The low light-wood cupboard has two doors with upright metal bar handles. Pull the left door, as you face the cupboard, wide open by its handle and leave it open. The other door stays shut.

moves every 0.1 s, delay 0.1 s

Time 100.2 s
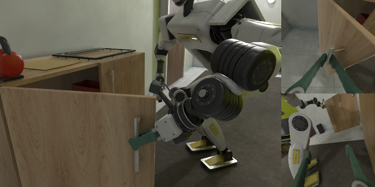C519 R538644603502516401403522501124e545552701 L494578370437564544557500582011e602521381

L491501483
L491502485
L491502485
L491502486
L490504489501500499500e457484508
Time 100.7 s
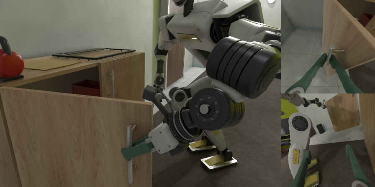C519 R538644603502516401403522501124e545552701 L490578360436564543556500583011e586520382

L491505493e461485508
L491504493e466487510
L491502490499499499500e474490508
L491502489
L492502491
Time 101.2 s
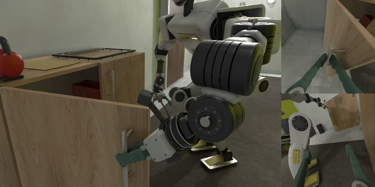C519 R538644603502516401403522501124e545552701 L488578354436563543556500583011e569512386

L493502493
L493502493
L493502493
L493502492
L490502488
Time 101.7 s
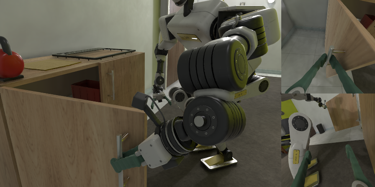C519 R538644603502516401403522501124e545552701 L485578350436564543556500583011e565511387

L487502483
L487502484
L489502487499500500500
L490502490
L492502492
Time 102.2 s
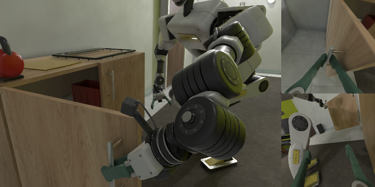C519 R538644603502516401403522501124e545552701 L481578343437564544557500582011e558517391

hold
L496501498
hold
hold
L497501500500499499517
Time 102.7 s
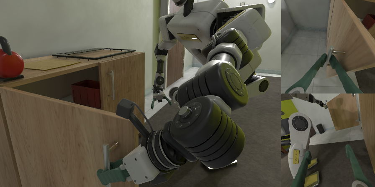C519 R538644603502516401403522501124e545552701 L480578341437564544557500582011e558520391

hold
hold
hold
hold
hold
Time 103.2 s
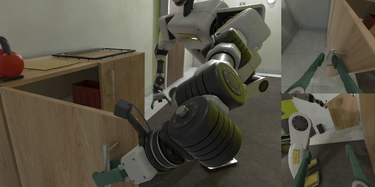C519 R538644603502516401403522501124e545552701 L479578341437564543557500582028e557520392

L501500499
L506499496
L513498492
L521495487500499501500
L527493483
L531491482500497500500e520489490
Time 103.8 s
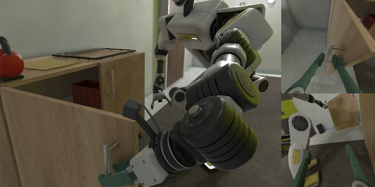C519 R538644603502516401403522501124e545552701 L484577338436564543556500583028e560520390

L532491483500496499500e515485492
L533488484500495500500e517484492
L538486484500494500500e522479490
L542483484500493500500e529476490
L540481489500494499500
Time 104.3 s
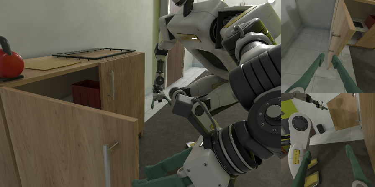C519 R538644603502516401403522501124e545552701 L502572328433564537549501587028e571513385

L535483493501496499500
L526487497
L517491499
L507496501
L502499501
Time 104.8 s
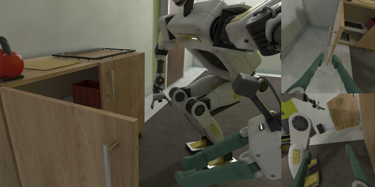C519 R538644603502516401403522501124e545552701 L518564324430564533543500590028e582504382

hold
L500500500
hold
hold
hold
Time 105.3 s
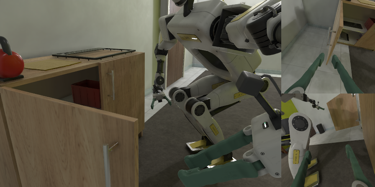C519 R538644603502516401403522501124e545552701 L519563324431564533543500590028e582504382

hold
hold
hold
hold
hold
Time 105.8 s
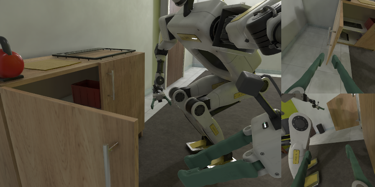C519 R538644603502516401403522501124e545552701 L519563324431564533543500590028e582504382

hold
hold
hold
hold
hold
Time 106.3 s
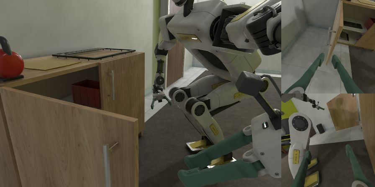C519 R538644603502516401403522501124e545552701 L519563324431564533543500590028e582504382

done
